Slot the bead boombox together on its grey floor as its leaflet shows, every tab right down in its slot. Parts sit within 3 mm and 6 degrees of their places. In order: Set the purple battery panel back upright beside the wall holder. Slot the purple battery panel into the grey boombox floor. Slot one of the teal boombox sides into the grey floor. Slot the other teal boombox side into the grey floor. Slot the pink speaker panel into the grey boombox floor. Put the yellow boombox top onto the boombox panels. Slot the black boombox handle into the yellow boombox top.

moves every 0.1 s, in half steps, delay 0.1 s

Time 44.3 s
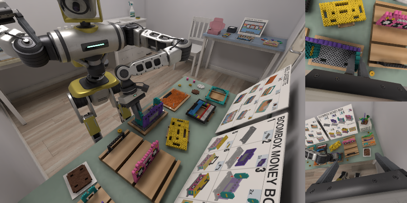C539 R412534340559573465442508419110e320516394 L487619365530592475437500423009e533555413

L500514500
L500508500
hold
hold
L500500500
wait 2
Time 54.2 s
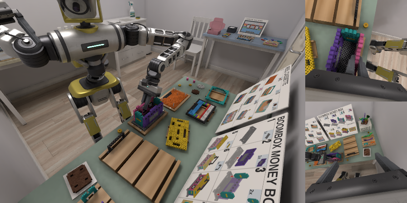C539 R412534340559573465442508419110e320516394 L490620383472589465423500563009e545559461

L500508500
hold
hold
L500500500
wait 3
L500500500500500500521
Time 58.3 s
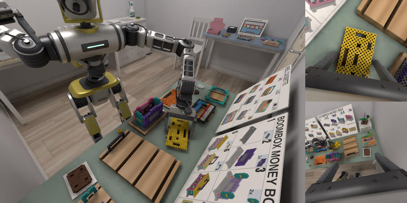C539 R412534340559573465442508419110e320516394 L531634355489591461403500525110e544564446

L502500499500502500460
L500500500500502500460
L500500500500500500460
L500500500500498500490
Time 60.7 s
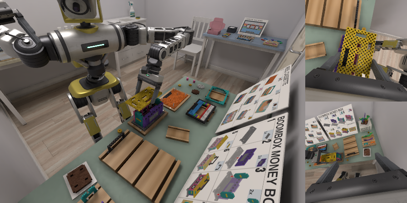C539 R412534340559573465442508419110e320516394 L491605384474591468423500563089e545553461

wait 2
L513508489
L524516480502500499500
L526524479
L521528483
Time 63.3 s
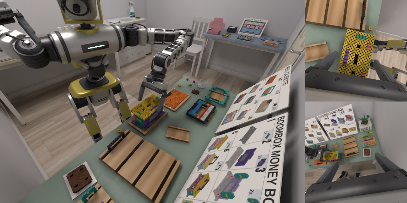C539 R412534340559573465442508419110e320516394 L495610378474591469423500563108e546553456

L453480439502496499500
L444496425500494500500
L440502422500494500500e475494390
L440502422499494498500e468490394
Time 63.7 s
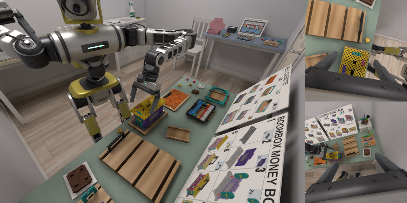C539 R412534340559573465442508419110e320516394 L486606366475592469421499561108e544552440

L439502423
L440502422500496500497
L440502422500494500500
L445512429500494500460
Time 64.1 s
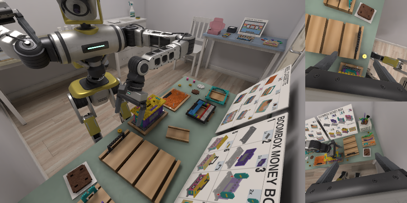C539 R412534340559573465442508419110e320517394 L473606349477592469419500558105e536551418

L458530445498496501460
L474540465498498501460
L489538483
L498528494
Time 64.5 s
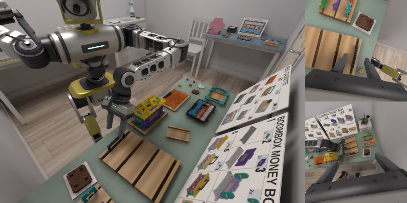C539 R412534340559573465442508419110e320517394 L463612337478592468417500556036e526556405

hold
hold
L501500502
hold
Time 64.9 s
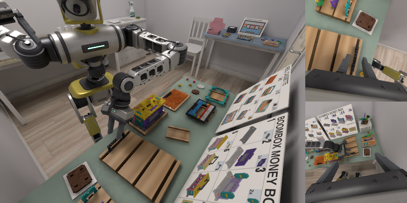C539 R412534340559573465442508419110e320517394 L463615336478592468417500556036e526557405

L500506500
L500520500
L500534500
L500544500
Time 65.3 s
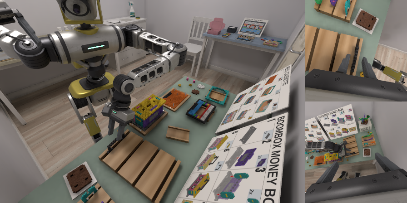C539 R412534340559573465442508419110e320517394 L463619337478592468417500556036e526559405

L500546500
L500536500499500498500
L500522500
hold
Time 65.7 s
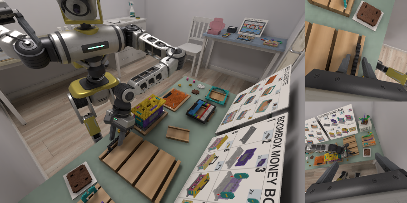C539 R412534340559573465442508419110e320517394 L463626337479592468417500556036e525563405

hold
L502500499500500500464
hold
L500500500
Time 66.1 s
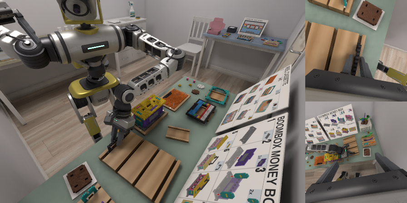C539 R412534340559573465442508419110e320517394 L463627337479592468417500556009e525563404

hold
hold
L499486498
L499468498
L500444500e504464499
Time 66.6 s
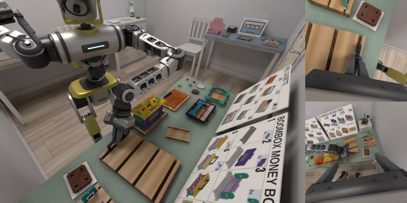C539 R412534340559573465442508419110e320517394 L463625336479592468417500556009e525563404

L501424502e507450502
L505410509
L513408518
L529424538500502500500
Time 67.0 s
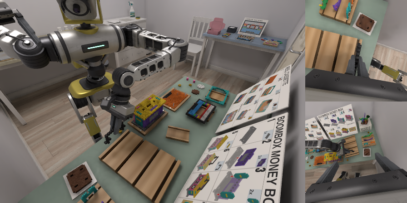C539 R412534340559573465442508419110e320517394 L465605338479592467417501556009e528551406

L545446558500504500500
L557470572503506501500
L560488580503506501500
L561500582500506500500
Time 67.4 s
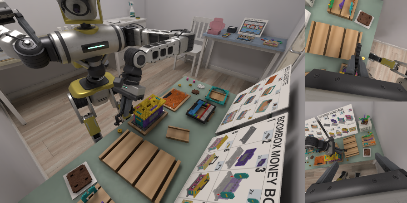C539 R412534340559573465442508419110e320517393 L476597353477592468419500559009e538548423

L563504581500506500500
L562504579502506499500
L560504578
L551504566502504499500e511498590
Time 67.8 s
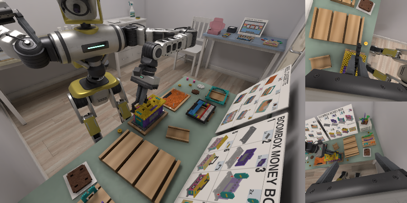C539 R412534340559573465442508419110e320517394 L489598370477592469421501561009e545550446

L539504552
L525502533
L513502518500502500500
hold
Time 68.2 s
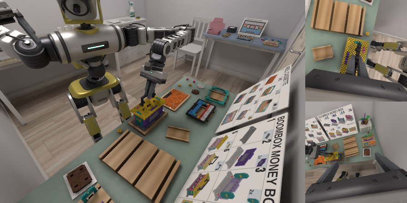C539 R412534340559573465442508419110e320517394 L495598379476592470422500563009e546550457

L503500501
hold
hold
hold
L502512499
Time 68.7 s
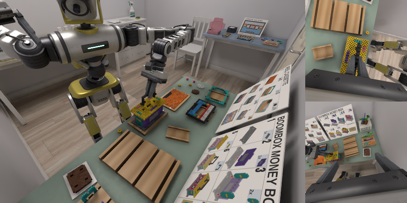C539 R412534340559573465442508419110e320517394 L496598379476592470423500563009e546550458

L503524501
L503528501
L501526502
L500522500
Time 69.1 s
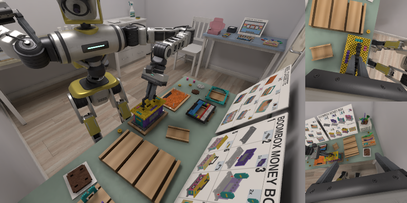C539 R412534340559573465442508419110e320517394 L496602379476592470423500563009e546552458

L500518500
L500516500
L500514500
L500508500
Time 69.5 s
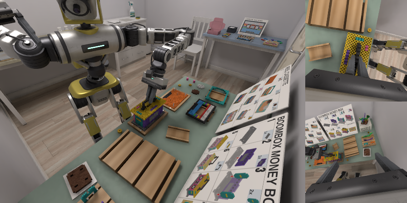C539 R412534340559573465442508419110e320517394 L496606379476592470422500563009e546553458

L500504500
hold
hold
L500500500
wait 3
L500500500500500500521
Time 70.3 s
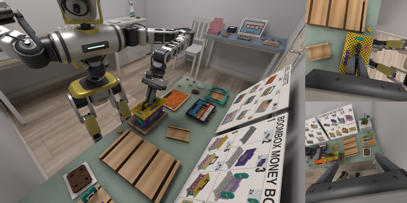C539 R412534340559573465442508419110e320517394 L496607379476592470422500563009e546554458

hold
hold
hold
L500494500500500500507
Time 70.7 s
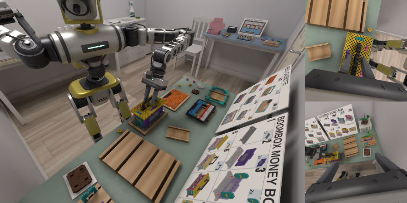C539 R412534340559573465442508419110e320517394 L496607379476592470422500563030e546554458

L500480500
L500460500500498500519
L500436500
L500422500500500500533
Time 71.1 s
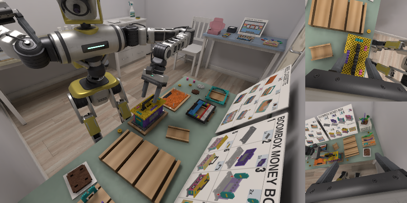C539 R412534340559573465442508419110e320517394 L496599379476592469422500562056e546551458

L500420500
L500432500501502502515
L500452500
L500472500500500500500
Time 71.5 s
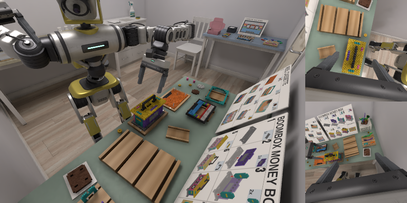C539 R412534340559573465442508419110e320517394 L496584379475592470422500563100e545545457

hold
hold
hold
hold
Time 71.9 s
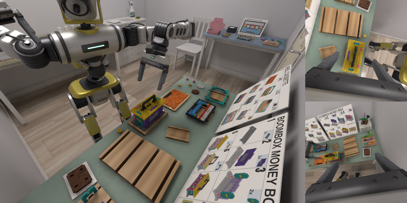C539 R412534340559573465442508419110e320517394 L496583379476592470422500563100e545545457

hold
hold
hold
hold
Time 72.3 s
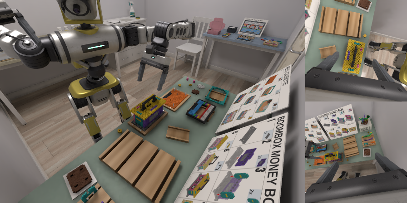C539 R412534340559573465442508419110e320517394 L496583379476592470422500563100e545545457

hold
hold
hold
hold
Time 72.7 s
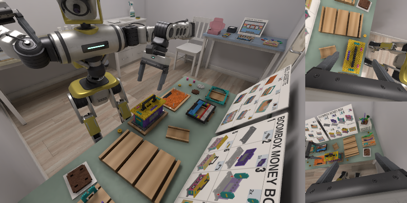C539 R412534340559573465442508419110e320517394 L496583379476592470422500563100e545545457

done
